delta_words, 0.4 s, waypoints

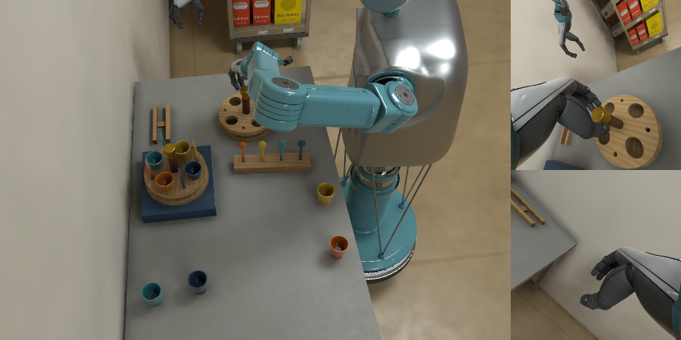R -237 1033 1350, 1 100 0, -98 1 -20, 44, tips 15 17 125, 21 76 126, 5 76 125. L -48 1032 1036, 1 100 -1, 60 -1 -80, 36, tips 15 -21 124, 21 -73 125, 4 -73 125. Base. Camera 1170, -1 81 59, 100 2 0

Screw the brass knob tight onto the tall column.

R right 0 open 1t500500500i500500500m500500501 L left 2 up 1 away 1 ccw 47 open 1t500500500i500500500m500500500 B500500500
